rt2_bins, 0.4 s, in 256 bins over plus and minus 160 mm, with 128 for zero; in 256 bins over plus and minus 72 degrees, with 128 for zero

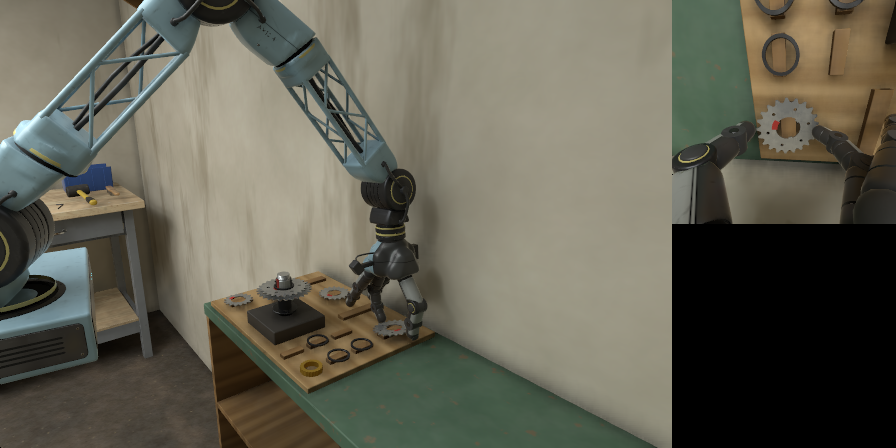R 720 -117 42, 2 -9 -100, -6 99 -9, 77, tips 0 -52 176, 30 125 157, 0 49 178, -30 124 157. Camera 205 -837 505, 45 85 -28, 88 -47 -2

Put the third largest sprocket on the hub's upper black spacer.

0 128 128 124 128 128 128 125 128 128 128 128 128 128 128 128 128 128 128 128
